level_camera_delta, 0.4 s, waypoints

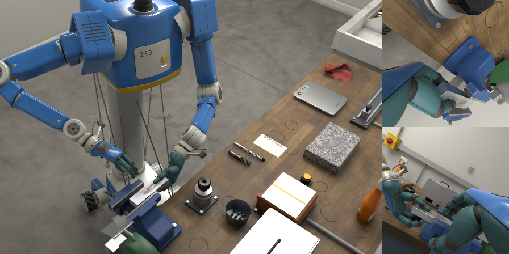R -134 1100 956, 55 83 -12, 62 -50 -60, 58, tips 15 10 125, 21 83 126, 4 84 126. L -38 1141 936, -64 -16 -75, 11 -99 13, 14, tips 15 -33 124, 22 -62 125, 4 -63 124. Base. Camera 2127, 5 68 73, 100 -7 0

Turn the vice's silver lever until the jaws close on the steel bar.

R434531503469509486501t500500500i500500500m500500500 L470505461501500498486t504467484i497525488m500511496 B500499500
